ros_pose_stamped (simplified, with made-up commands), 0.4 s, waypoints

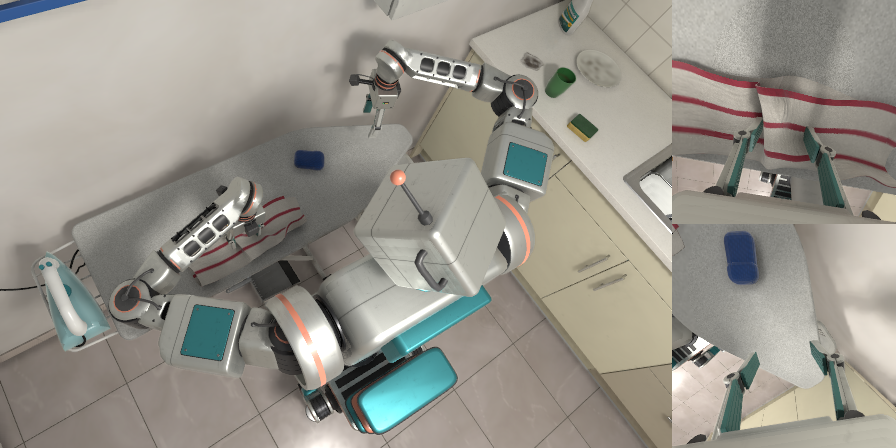R 560 -271 1028, 0 0 -100, 93 -37 0, 87. L 423 226 899, 1 0 -100, 6 -100 0, 68. Camera -42 426 2141, 28 -34 -90, -50 -85 17
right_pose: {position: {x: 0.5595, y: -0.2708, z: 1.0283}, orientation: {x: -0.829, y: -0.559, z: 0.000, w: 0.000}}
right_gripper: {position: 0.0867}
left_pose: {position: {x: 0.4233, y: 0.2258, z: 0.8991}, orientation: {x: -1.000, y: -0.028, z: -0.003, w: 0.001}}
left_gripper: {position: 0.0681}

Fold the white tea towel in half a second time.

right_pose: {position: {x: 0.5607, y: -0.2698, z: 1.0287}, orientation: {x: -0.829, y: -0.559, z: 0.000, w: 0.000}}
left_pose: {position: {x: 0.4225, y: 0.2280, z: 0.8932}, orientation: {x: -1.000, y: -0.027, z: -0.001, w: -0.002}}
left_gripper: {position: 0.0491}
